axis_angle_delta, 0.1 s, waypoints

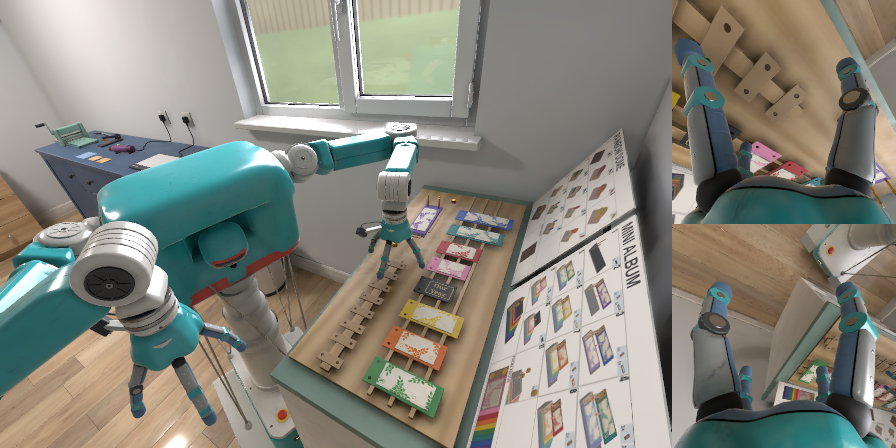R 456 -163 208, -1 -1 -100, 0 100 -1, 126, tips 0 -73 123, 72 0 123, 0 72 123, -72 0 123. L 345 355 47, -1 0 -100, -94 -35 1, 126, tips 0 73 123, 92 0 112, 0 -73 123, -96 0 109. Base. Camera 814 -109 611, -70 44 -56, 60 79 -13

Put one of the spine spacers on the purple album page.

right position: 0.0 0.0 0.1; rotation: 0.88 -0.47 -0.03 0.5
left position: 0.0 0.0 -0.1; rotation: 0.15 -0.31 -0.94 0.6; thumb: 0.0 -0.5 0.0; index: 0.4 0.0 -0.4; middle: 0.0 0.4 0.0; ring: 0.0 0.0 0.0
base: -0.1 0.0 0.0
